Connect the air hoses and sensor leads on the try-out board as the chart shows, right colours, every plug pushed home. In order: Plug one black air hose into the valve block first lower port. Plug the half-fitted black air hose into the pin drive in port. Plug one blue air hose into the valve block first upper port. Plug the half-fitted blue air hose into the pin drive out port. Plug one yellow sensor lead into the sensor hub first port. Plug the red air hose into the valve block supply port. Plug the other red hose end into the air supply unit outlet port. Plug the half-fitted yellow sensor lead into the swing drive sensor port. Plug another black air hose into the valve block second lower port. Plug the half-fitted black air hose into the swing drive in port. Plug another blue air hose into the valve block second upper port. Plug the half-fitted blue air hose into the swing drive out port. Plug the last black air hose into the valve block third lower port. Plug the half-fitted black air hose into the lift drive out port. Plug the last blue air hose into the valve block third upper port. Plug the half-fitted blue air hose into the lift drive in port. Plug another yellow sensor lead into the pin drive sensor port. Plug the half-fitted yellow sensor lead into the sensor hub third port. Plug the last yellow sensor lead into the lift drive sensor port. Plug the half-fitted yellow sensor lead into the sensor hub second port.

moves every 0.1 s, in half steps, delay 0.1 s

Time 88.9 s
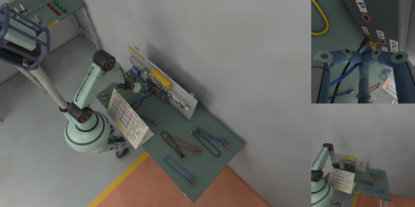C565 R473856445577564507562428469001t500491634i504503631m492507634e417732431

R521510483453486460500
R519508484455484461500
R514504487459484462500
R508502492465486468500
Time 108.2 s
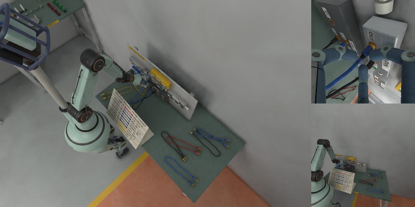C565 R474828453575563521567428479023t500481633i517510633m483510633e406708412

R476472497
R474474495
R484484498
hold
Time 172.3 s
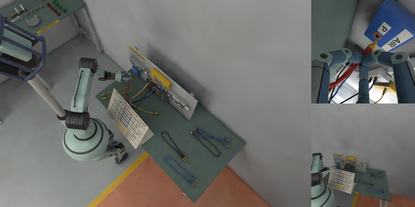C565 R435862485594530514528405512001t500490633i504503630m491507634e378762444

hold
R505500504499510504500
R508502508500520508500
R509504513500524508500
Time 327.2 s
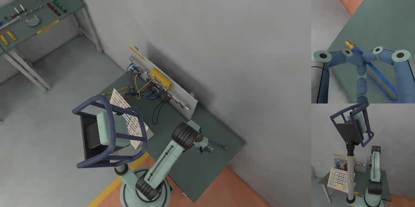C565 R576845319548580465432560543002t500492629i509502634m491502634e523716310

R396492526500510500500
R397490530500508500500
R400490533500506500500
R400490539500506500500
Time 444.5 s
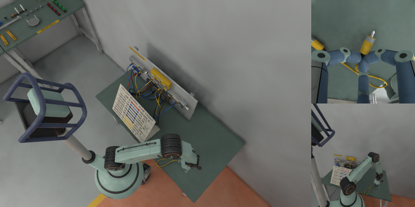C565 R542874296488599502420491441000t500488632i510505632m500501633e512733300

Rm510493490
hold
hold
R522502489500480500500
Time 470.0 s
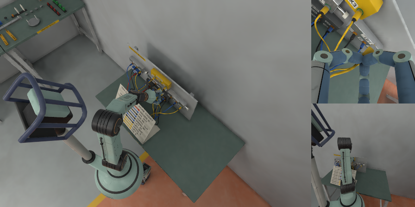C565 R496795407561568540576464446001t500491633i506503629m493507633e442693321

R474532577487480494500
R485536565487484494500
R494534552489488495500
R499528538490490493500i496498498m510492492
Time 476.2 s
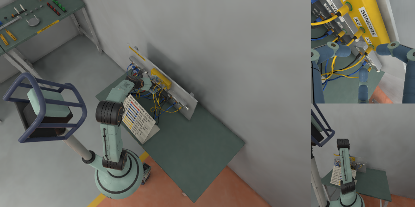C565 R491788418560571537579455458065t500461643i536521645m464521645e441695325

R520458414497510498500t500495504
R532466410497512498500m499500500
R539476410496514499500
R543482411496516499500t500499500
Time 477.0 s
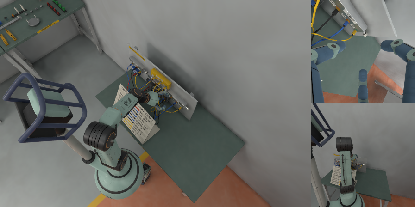C565 R507779381567571521568452444069t500457646i537521645m463521645e436689299

R548490412496520495500
R548490412498522496500
R545490412498522496500
R542490417498520496500
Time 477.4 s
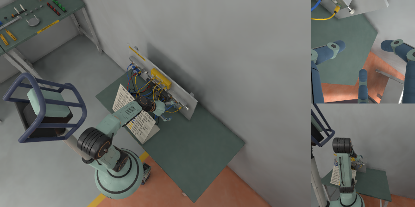C565 R518777361571569510558449436069t500457646i537521645m463521645e431689292

R538490422498518496500
R532490435498516496500
R524492446498514496500
R517494461497510498500
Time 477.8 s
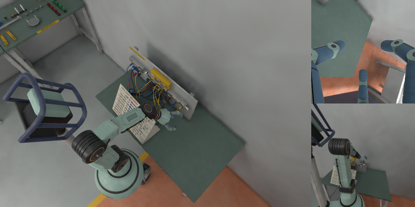C565 R525775345574568500548447430069t500457646i537521645m463521645e426689290

R511496473498506499500
R506498487
hold
R500500500
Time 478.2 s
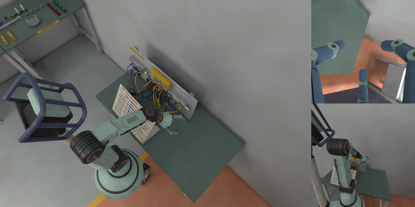C565 R526774342574567498547447429069t500457646i537521645m463521645e425689290

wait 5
R500500500500502500500
hold
hold
hold
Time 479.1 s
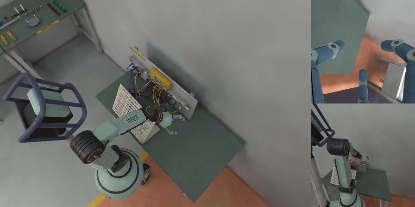C565 R526774342574567498546447429069t500457646i537521645m463521645e426689290

hold
hold
hold
hold
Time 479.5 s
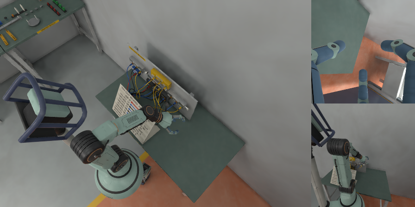C565 R526774342574567498546447429069t500457646i537521645m463521645e426689290

hold
hold
hold
hold
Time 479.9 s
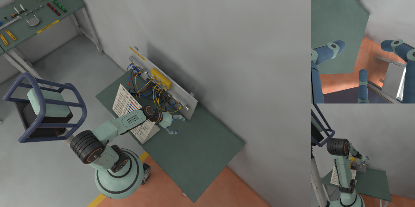C565 R526774342574567498546447429069t500457646i537521645m463521645e426689290

done
